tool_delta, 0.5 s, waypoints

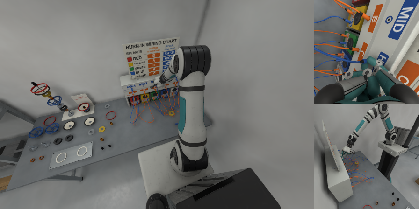R -14 665 735, -36 79 50, 29 -41 86, 25, tips 0 40 57, -14 9 69, 10 0 138, -10 6 140, 11 0 73. Base. Camera 918, 0 80 61, 100 0 0

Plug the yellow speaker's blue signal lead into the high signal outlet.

R505506502499500499484t500497523i520489455m486502495r517497492l484505447 B501500500
